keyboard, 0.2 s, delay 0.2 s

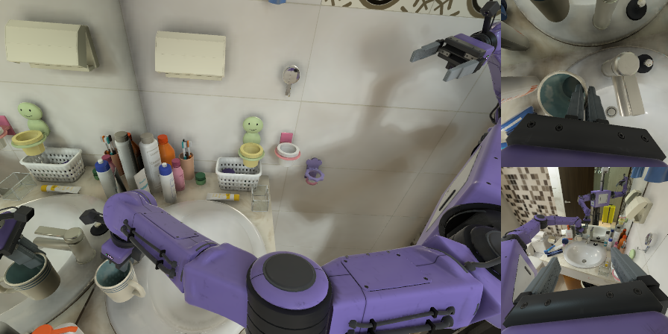R 465 134 638, -90 29 -32, -38 -17 91, 94. L -268 564 331, -31 95 5, 37 7 93, 10. Camera 684, 4 61 79, 100 -7 0

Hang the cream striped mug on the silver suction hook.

L> d23 r29 w14 e8 x10
